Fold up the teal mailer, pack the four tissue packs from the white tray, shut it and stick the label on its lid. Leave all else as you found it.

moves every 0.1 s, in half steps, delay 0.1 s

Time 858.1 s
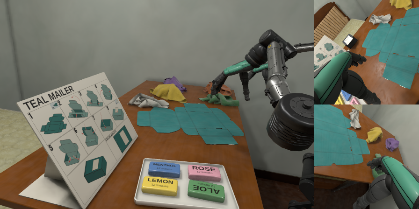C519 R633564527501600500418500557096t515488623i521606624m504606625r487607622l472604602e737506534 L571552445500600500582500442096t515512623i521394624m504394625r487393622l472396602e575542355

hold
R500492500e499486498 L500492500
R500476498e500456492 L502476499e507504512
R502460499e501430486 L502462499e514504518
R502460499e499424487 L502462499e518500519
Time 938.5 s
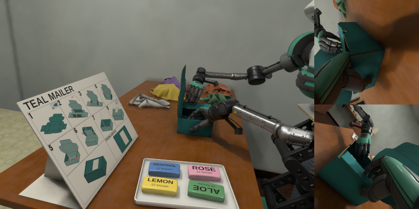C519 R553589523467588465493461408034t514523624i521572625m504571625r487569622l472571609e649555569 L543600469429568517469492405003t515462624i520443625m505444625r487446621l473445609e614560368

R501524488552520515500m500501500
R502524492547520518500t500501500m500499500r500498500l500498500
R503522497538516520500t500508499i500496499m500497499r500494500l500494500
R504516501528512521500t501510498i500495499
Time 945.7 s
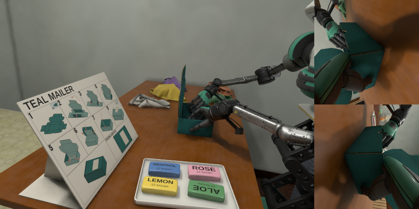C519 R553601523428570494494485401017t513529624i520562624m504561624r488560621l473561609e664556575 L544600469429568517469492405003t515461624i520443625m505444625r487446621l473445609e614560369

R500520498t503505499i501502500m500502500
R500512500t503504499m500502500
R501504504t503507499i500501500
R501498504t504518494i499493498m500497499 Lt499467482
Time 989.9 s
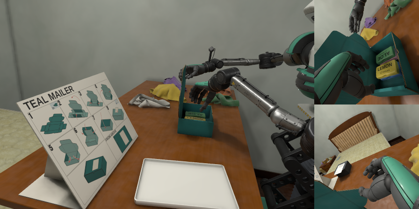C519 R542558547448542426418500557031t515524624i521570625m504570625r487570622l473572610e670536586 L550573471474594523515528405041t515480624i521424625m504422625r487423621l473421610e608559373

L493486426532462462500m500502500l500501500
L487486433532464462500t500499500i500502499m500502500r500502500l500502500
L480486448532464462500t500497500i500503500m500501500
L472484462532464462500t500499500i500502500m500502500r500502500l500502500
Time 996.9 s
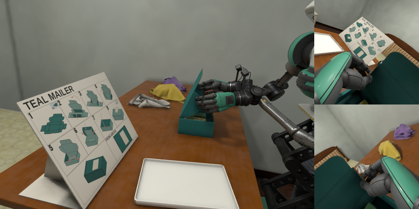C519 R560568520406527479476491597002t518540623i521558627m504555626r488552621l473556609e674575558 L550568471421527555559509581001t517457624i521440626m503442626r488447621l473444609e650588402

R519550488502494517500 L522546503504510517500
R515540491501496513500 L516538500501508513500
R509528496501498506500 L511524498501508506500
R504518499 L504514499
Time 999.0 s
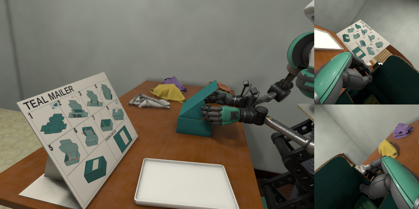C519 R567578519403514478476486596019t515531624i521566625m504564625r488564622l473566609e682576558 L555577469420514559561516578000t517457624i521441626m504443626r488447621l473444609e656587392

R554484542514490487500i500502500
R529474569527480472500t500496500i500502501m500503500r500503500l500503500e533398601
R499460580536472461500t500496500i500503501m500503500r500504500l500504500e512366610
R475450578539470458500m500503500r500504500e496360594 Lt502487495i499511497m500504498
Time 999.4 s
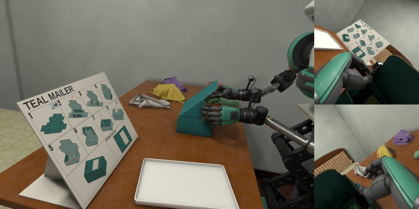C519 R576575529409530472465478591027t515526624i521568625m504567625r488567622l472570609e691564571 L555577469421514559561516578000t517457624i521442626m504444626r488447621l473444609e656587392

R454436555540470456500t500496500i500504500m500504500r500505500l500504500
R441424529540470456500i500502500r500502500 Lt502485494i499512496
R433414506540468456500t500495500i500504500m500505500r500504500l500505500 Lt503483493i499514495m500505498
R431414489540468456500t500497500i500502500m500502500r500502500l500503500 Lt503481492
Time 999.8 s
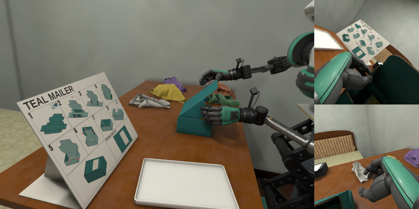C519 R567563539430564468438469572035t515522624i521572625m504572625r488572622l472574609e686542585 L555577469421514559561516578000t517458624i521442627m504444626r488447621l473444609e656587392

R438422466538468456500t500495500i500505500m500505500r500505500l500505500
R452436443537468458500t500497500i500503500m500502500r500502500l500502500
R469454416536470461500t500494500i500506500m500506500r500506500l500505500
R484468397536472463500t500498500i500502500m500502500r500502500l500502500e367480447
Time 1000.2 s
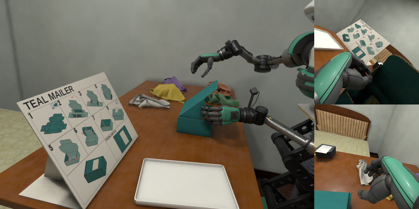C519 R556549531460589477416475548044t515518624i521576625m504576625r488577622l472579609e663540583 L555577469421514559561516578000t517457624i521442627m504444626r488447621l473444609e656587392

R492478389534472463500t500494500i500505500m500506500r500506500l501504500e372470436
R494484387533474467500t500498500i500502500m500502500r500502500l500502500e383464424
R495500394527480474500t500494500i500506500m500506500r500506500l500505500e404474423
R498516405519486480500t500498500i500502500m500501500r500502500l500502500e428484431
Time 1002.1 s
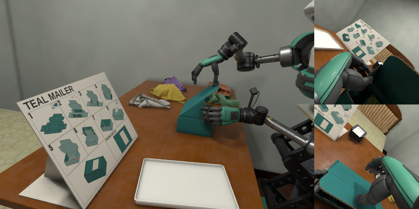C519 R557554495494600502402494521069t515505625i521589625m504589625r488589622l473591609e626536558 L555578469421514559561515578004t517460624i521440626m504442626r488444621l473442609e656587392

Lt499508500i500496499m500495500r500494501l500494500
Lt498506500i500498499
Lt498504500i500500499r500497501
L505500497t499503500m500499500r500498500l500498501
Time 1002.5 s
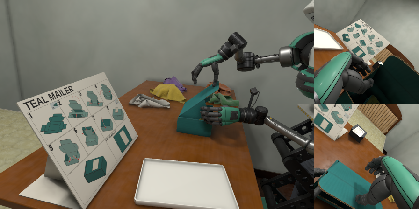C519 R557554495494600502402494521069t515505625i521589625m504589625r488589622l473591609e626536558 L555578469421515559561515578016t516468624i521436625m504437626r488438621l472436609e656587392

L529498480t499503500i500499500m500498500r499497500l500497501
Rt500499499 L551494461496502501500i500498500l500497500e532480446
L545490451477510503500t500503500i500497500m500498499r500497500l500497500e518466418
L521488449457520508500m500498499
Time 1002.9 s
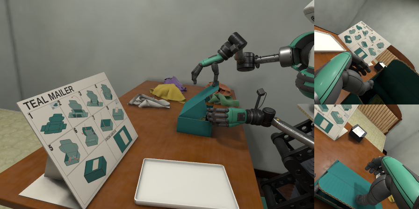C519 R557554495494600501402494521069t515505624i521589625m504589625r488589622l473591609e626536558 L562577464422516560562518576020t515471624i521435625m504435626r487435622l472433609e660585386

L496486450444526511500t500503500i500497500m500497500r500497500l500498500
L481486450438526510500t500503500l500498500
L474486453436526509500t500503500i500497500m500497500r500497500l500497500e445418398
Rt500497500i500501500m500502500r500501500l500502499 L472486456436528511500t500503500e433402403
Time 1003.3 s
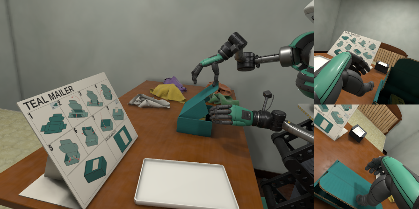C519 R557554495494600502402494521069t515505624i521589625m504589625r488589622l473591609e626536558 L561575453431537562572549550027t515474624i521432625m504432625r487432622l472430609e656573365

R507510498t500496501i500502500r500502500 L468486463436528511500t500503500i500497500m500497500r500497500l500497500
R513520497t500497501 L463486475436528509500m500497500r500497500
R517528498499500498500t501495500i500503500m500503500r500503500l499505498 L458488488436528509500t500503500i500497500m500497500r500497500l500497500
R519532498 L453490499436528511500l500497500
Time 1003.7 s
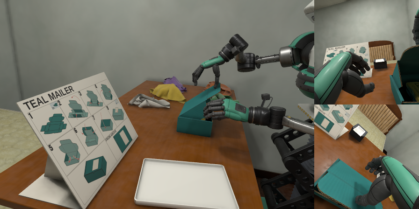C519 R559557494494600501402494521074t515502625i521590625m504590625r488591622l473589609e627537559 L554573446440560553573568507033t515477624i521429625m504429625r487428622l472427609e641553348

R519538496t500494500i500504500m500504500r500504500l499506498 L449492508436526511500t500503500i500497500m500498500r500498500l500497500
R519540496 L445492515436526511500t500503500m500497500r500498500
R517542496t499494500i500504500m500504500r500504500l500506498 L445494524436528509500t500503500i500497500m500497500r500497500l500498500
R517546498500500498500t499495499i500503500r500503500l500504498 L448496528436530509500l500498500
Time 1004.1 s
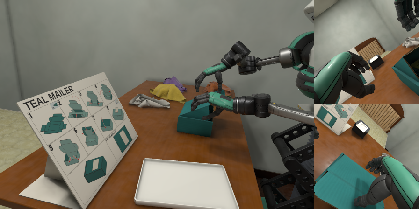C519 R563564494495600501402495521083t516497625i521595625m504595625r488595622l472595607e629541560 L543572448443576531565565461039t515480624i521426625m504426625r487426622l472424609e628542347

R513546497t499494499i500504500m500504500r500504500l500504498 L450498535441534506500t500503500i500497500m500497500r500497500l500497500
R511546498500500498500t499495499i500503500m500504500r500504500l499504498 L452500544449540500500
R508542500e511510505 L457500551461546492500t500504500i500497500m500496500r500496500l500496500
R506538499t499500500e509508506 L460502556468550486500t500501500i499500500m500500501r500499500l500499500
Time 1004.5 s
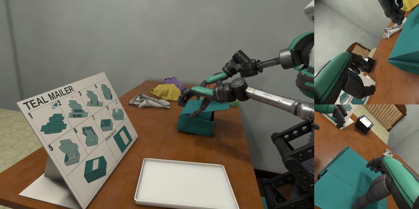C519 R566574493497600501402496521095t516490624i521599625m504600625r487600622l473597606e632545560 L533572455447584513548543423046t515483624i521423625m504422625r487422622l472420609e613539354

R506534499500500500500 L461502560474552481500t500504500i500496500m500496500r500496500l500496500
R506536499t499502500 L463502569472554479500
R504528501t499502500 L463500575472558481500t500505500i500495500m500495499r500495500l501495500
R502514500 L465504578470560480500m500497500
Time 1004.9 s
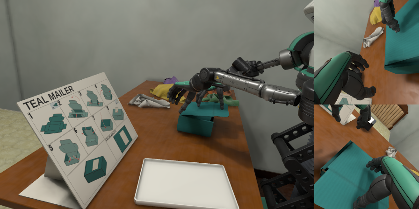C519 R567581493497600501402497521093t515492624i521600625m504600625r487601622l472598606e634547561 L525573468464592511519519404053t514487624i521419625m504418625r487418622l472416609e597534368

Rt499500500 L470512579474556481500t501504500i500496500m500497500r500496500l500497500
Rt499500500 L480526582477548484500
L497548580484534490500l500499500
L515566576t500501500m500499500
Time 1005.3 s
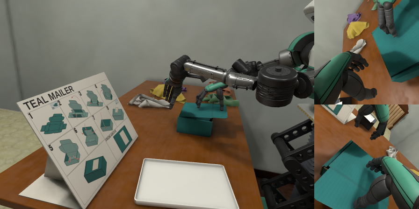C519 R567582493497600501402497521092t515493624i521600625m504600625r487601622l472598606e634548561 L520578484480598505483501401061t515491624i521415625m504415625r487414622l472412609e584532398

Rt500501500 L522570563498502500500
R500500498500500500500 L521560548
R500500500 L513540532
hold
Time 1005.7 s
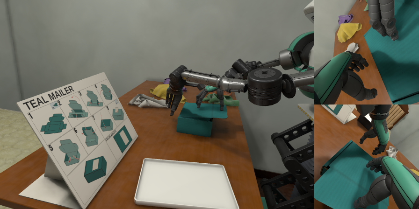C519 R567582493497600501402497521092t514493624i521600625m504600625r487601622l472598606e634548561 L524591497481598504479500402062t515492624i521414625m504414625r487414622l472412609e584537413

L501504502
hold
Rt500501501
hold
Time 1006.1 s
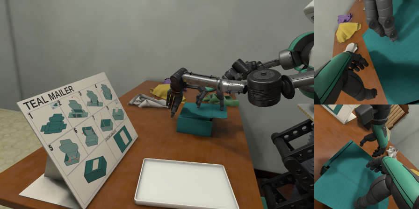C519 R567582493497600501402497521092t515493624i521600625m504600625r487601622l472598606e634548561 L525592498481598504480500402062t515492624i521414625m504414625r487414622l472412609e584538414

hold
Rl500502499 L500498500
R500502498
hold
hold
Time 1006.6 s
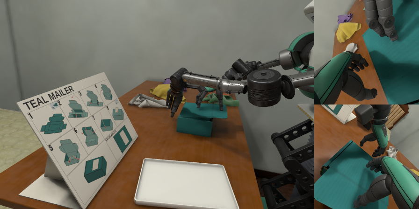C519 R567582493497600501402497521092t515494625i521600625m504600625r487601622l472599605e634548561 L525592498481598504480500402062t515492624i521414625m504414625r487414622l472412609e584538414

R500500500
Rt501500499 L502500500
R507508506498506493500 L509502504500504500500
R514516510497510489500 L518506509500506500500
R513522507500508500500t501500500 L524506512500508500500
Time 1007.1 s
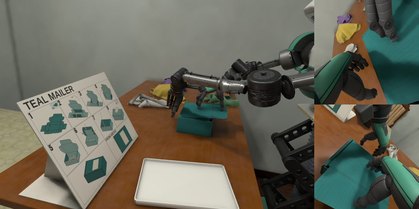C519 R568583493500600500403500523091t515494624i521600625m504600625r487601622l472599605e634548561 L526592498481598504478500402062t515492624i521414625m504414625r487414622l472412609e584538414

R510522502505504514500 L524506510500506500500
R506520499508502525500 L517502506500504500500
R504518499509500531500 L506500501
R500516500509500531500t499500500
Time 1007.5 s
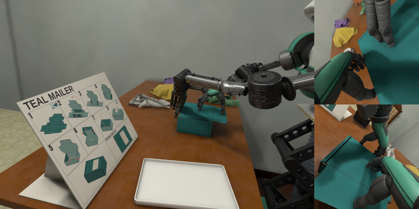C519 R569587494490599503404489526092t516493624i521600625m504600625r487601622l472599605e637551562 L530593500481598505474500403062t515492624i521414625m504414625r487414622l472412609e585539413

R496516501507500529500
R489516503508500527500
R489512503505500520500t500505501
R504496501501500502500t500506502e499492504
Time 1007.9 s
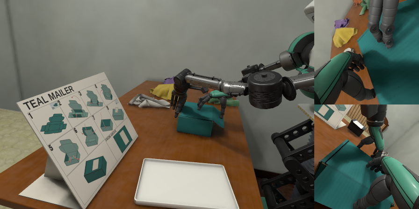C519 R568589494471595508408470525095t515490623i521600625m504600625r487601622l472599605e639553562 L530593500481598505474500403062t515492624i521414625m504414625r487414622l472412609e585539413

R519480496496500483500t500506502
R519464496491500463500
R517460496487500454500t499503501
R522464493491498469500t500499500
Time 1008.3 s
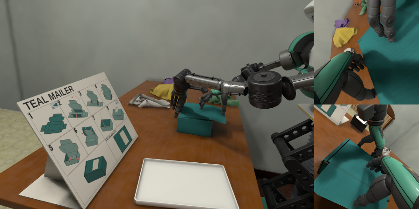C519 R571585494488599503404487526089t515496625i521600625m504600625r487601622l472599605e638551562 L530593500481598505474500403062t515492624i521414625m504414625r487414622l472412609e585539413

R529478491498498491500t500498499
R525494492503500511500
R514504495505500520500
R504506499t500499500
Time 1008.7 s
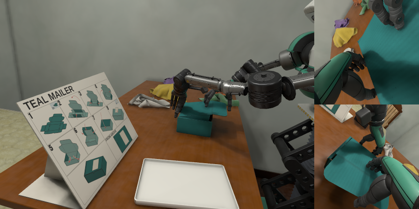C519 R576581492491600502404491526091t515494624i521600625m504600625r487601622l472599605e637550562 L530593500481598505474500403062t515492624i521414625m504414625r487414622l472412609e585539413

R500502500501500504500
hold
hold
R494498501500500498500e494492501
R489496502
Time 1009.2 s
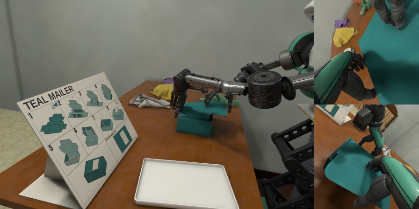C519 R576582492488599503404487526092t515494625i521600625m504600625r487601622l472599605e638551562 L530593500481598505474500403062t515492624i521414625m504414625r487414622l472412609e585539413

R487494503502500509500
R489492503505500522500
R489490503507500529500
R486494505506500524500
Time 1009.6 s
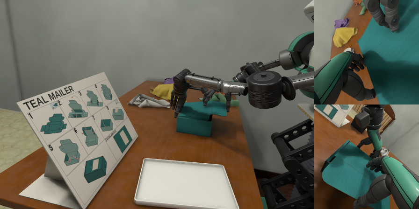C519 R574581492481598505405481525094t515491624i521600625m504600625r487601622l472599605e637550563 L529593500481598505475500403062t515492624i521414625m504414625r487414622l472412609e585539413

R480498507504500515500t500505501
R473502508t499508502
R469504509t499511503 L504500499i502501500
R467506510500502500500t499515504
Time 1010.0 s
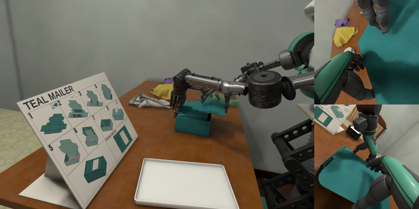C519 R570580493470595508408469524096t516484621i521600625m504600625r487601622l472599605e638550563 L529593500481598505475500403063t515492624i519414625m504414625r487414622l472412609e585539414

R464506512499502498500t499518504e492490500
R464504512497500495500t499520504
R466502512498500493500t499518503 Li503501501
R467504510499500494500t499515503 Li504501501
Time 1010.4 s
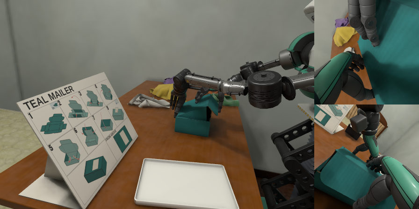C519 R564581495472596507407472525096t516490623i521601625m504601625r487601622l472599605e636549563 L529593500481598504476500403062t515492624i519414625m504414625r487414622l472412609e585539413

R469506511499500494500m501498501
R473504508498500493500t498510502i499498501
R484500506t498507501
Rt498504501m500499500
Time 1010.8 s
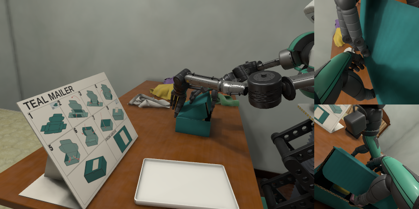C519 R558582497477597506406476525086t516500626i521600625m504600626r487601622l472599605e635548562 L529593500481598505475500403062t515492624i521414626m504414625r487414622l472412609e585539413

Rt499502501
Rt499501500
Rt499497500i501498500m500498500r500498500l500498501 Li501501499
R498504500500500498500t500498499i500499500m500500499r500494500l500497501
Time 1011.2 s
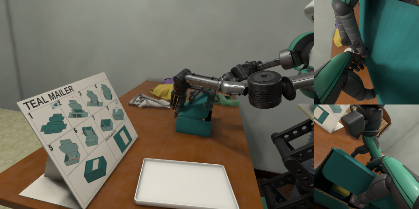C519 R557582497477597506406476525086t515498626i520600626m504599626r487601622l472599605e635548562 L529593500481598505475500403062t515492624i522414626m504414625r487414622l472412609e585539413

R499508498499502496500t500507501i500496501m500498500
R503508497498502491500t501522503i500490502m500495500
R507508498497500489500t502533502i500483502m500491500r500497500
Rt502524501i500484502r500495500
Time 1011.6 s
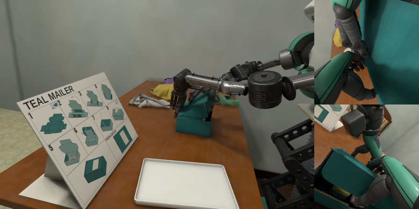C519 R557582497480598506406479526085t514499626i521599626m504599625r488596622l473593608e634548561 L530593500481598505475500403062t515492624i522415625m504414625r487414622l472412609e585539413

Rt500509500m500492501r500495500l499502499
Rt499495499i500490501r500498500 Li499499500
Rt499489499i500494500m500496500r500502500
R504508499499500494500t499488499i500499500m499500500r500499500
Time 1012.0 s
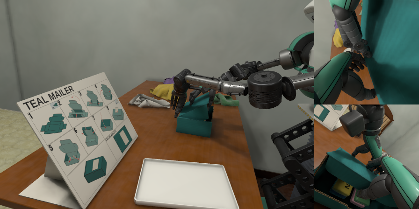C519 R557582497481598505405481526066t515513627i521594627m504594626r488592622l473591608e634548561 L530593500481598505474500403062t515492624i522415625m504414625r487414622l472412609e585539413

Rm500501500l499503499
Rr500499500
Rt499502500
hold
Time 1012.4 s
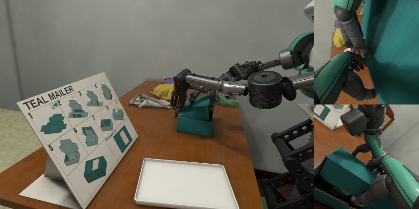C519 R558583496483598505405482526082t515499626i521596626m504596625r488592622l473593608e634548561 L530593500481598505474500403062t515492624i522415625m504414625r487414622l472412609e585539413

hold
R496504501500500500500
R492502500500502502500
R496502501
R502506499t500505500
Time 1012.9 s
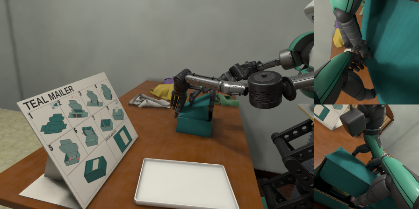C519 R557583497482598505406481527083t514498625i521595626m504595625r488592622l472593608e634548560 L530593500481598505474500403062t515492624i521415625m504414625r487414622l472412609e585539413

R504508499499500496500 Li499500501
R504510499500500492500
R502510499497500489500t500503500m500498500
R502510499495500486500t500502500m500498500
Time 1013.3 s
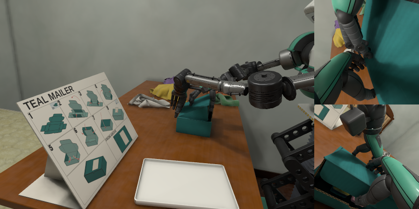C519 R558583496483598505405483527082t514500625i521596626m504596625r488592622l472593608e634548560 L530593500481598505474500403062t515492624i521414626m504414625r487414622l472412609e585539413

R502510499496500485500t500501500i500499500m500499500
R504510499496500483500t500501500i500501500m500500501r500501500
R507512498494500482500t500500501i500501500m500500501e492494498
R507514498495500480500t500503501i500499501m500498501 Li501500499e498492500
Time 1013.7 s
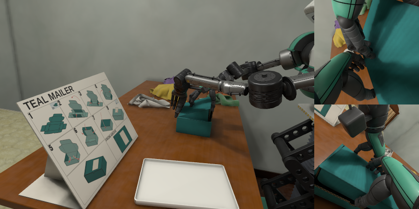C519 R558584496491600502404491528086t514497624i521597626m504598625r488592622l472593608e633548559 L530593500481598505474500403062t515492624i520415626m504414625r487414622l472412609e585539413

R506514499495498480500t500503501i500499501m501498501r500501500
R509514498495498480500t500500501i500502500m501501500r500504500l500504498
R509516498494500482500t501494499i501506499m501507501r500513500l500510495
R507512498496500485500t501492498i501507498m500506501l500510495
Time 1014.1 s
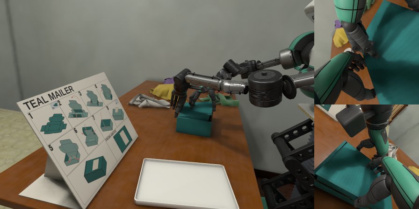C519 R560585496501600500404501527091t514495625i521600626m504602625r487594622l472594608e632546559 L530593500481598505474500403062t515492624i521415625m504414625r487414622l472412609e585538413

R504510499497500489500t501494498m500505501l499509495
R502506499i500502499m500504500 Li500500501
Rm500504500r500501500
hold
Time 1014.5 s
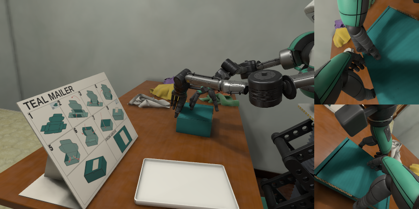C519 R561585495507600498404508528096t515488623i521606624m504606625r487606622l472602604e631547558 L530593500481598505474500403062t515492624i521414625m504414625r487414622l472412609e585538413

hold
hold
hold
Rm500503500
hold
hold
Li500500499
hold
hold
hold
hold
hold
hold
hold
Li500500501
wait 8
Li501501499
hold
Rm500502499
Li500499500
hold
R500506500m500502500
hold
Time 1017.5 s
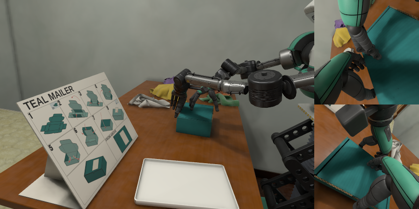C519 R561586495508600498404508528096t515488623i521606624m504606624r487607622l472602603e631547558 L530593500481598505474500403062t515492624i521415625m504414625r487414622l472412609e585538413

Rm500502501
hold
hold
hold
Li500499501
hold
hold
Rm501503500 Li500501500
hold
hold
hold
hold
Li500500499
hold
hold
hold
hold
hold
hold
Li501500501
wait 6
Rm500503500
Li500501499
hold
hold
hold
Li500499500
hold
Li499499501
hold
hold
hold
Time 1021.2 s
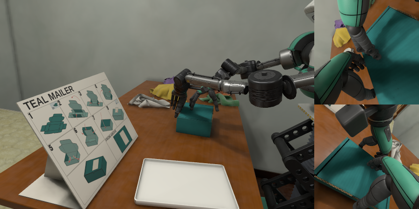C519 R561585495507600498404508528096t515488623i521606624m504606625r487607622l472604603e631547558 L530593500481598505474500403062t515492624i521415625m504414625r487414622l472412609e585538413

Li501500500
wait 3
Li500501499
hold
Li500499500m500501500
Lt500505501i499493501m500511498r500507499l500501500
Lt500512500i498489501m501533479r501527489l502519500
Lt500517499i495484499m502538461r502544466l506543486
Lt500515498i495487498m502526456r502536451l506546462
Li497492498r502516459l504526453
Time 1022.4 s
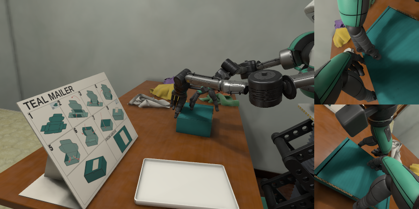C519 R561585495507600498404508528096t515488623i521606624m504606625r487607622l472604603e631547558 L530593500481598505474500403064t515503625i518402626m505447604r488444608l475435608e585538413

Ll501506470
Lm500501496l500499489
Lr500500498l501500498
Lm500500499l501500498
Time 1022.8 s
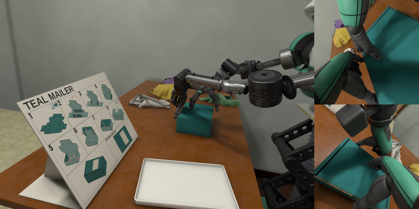C519 R561585495507600498404508528096t515488623i521606624m504606625r487607622l472604603e631547558 L530593500481598505474500403072t515512623i515394624m506457575r490460567l479462563e585538413

hold
R500500500499494496500t500502501i500498501m501500501r500498500l500499500 L498494500502496500500t501499500i500501500l500499497
R500484502499480494500 L492478498508486502500t501492502i500508502m500500499r500500499l500499497
R500470502501468494500t500505501i500495501m500496500r500496500l500498501 L485464494514478503500t500497501i500503501m500500499r499500500l500499498
R499460506501462496500t500508502i500495502m500499500r500497500 L483460492516474504500t499497501i499502501m501500500r499500500
